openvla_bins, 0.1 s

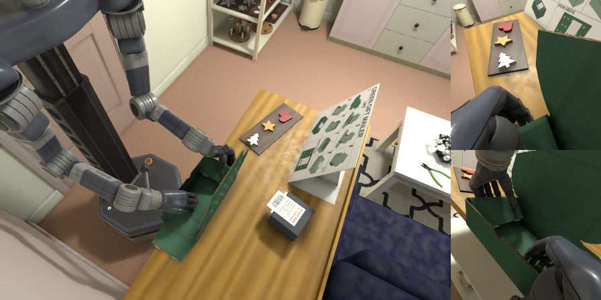R -156 183 966, 14 26 96, 99 -1 -14, 59, tips 15 10 124, 21 83 125, 4 85 126, -12 80 120, -28 87 109. L 17 78 1015, 20 83 52, -55 54 -64, 52, tips 19 8 124, 21 -57 126, 4 -60 125, -13 -76 121, -28 -89 109. Base. Camera 933, 3 -54 -84

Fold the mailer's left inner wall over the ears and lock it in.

128 128 128 128 128 128 151 128 128 128 128 128 128 128 128 128 127 130 128 128 128 128 128 128 128 128 128 128 121 127 127 129 128 133 128 128 132 127 129 132 128 128 131 128 128 128 128
